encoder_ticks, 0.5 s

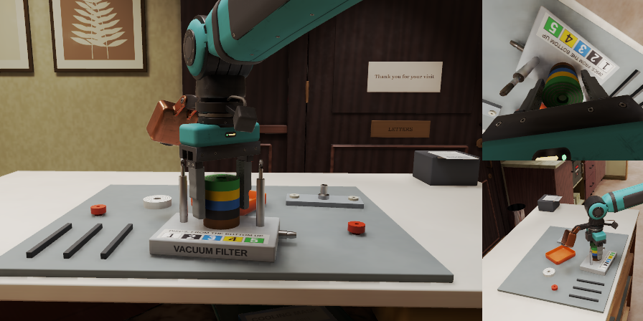R joints 2 7 95 0 78 -12, 728 -29 67, 0 -1 -100, -16 99 -1, 68. Base. Camera 219 211 231, 87 -47 -17, -47 -88 0
2075,2128,3124,2043,2938,1916,68,0,0,2048

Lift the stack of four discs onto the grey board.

2075,2129,3118,2043,2944,1916,43,0,0,2048
